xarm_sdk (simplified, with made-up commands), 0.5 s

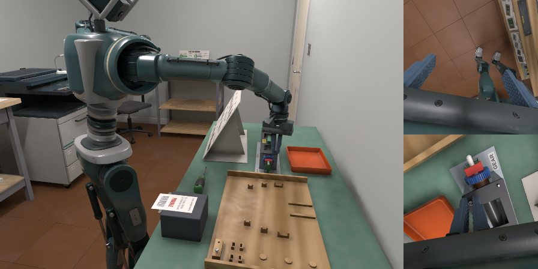R 507 -434 89, 0 0 -100, -45 89 0, 8. L 367 328 270, 0 0 -100, 0 -100 0, 110. Base. Camera -343 -1042 532, 58 73 -35, 78 -62 -1
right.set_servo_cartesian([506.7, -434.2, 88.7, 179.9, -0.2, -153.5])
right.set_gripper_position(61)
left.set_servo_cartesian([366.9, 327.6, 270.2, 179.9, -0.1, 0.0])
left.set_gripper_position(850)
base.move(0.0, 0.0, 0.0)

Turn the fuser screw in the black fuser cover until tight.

right.set_servo_cartesian([506.5, -434.5, 87.6, 179.8, 0.0, -140.7])
right.set_gripper_position(177)
left.set_servo_cartesian([367.2, 327.6, 270.4, 179.9, -0.1, 0.0])
base.move(0.1, 0.1, 0.0)
